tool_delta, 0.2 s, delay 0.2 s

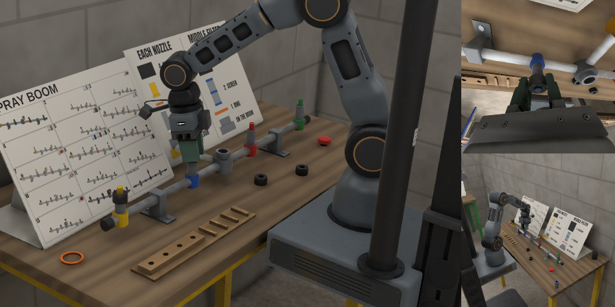R -46 687 1537, 18 98 -3, 20 -1 98, 29. Base. Camera 798, 2 41 91, 100 -5 0

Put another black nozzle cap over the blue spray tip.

R501500506500500500471 B500500500
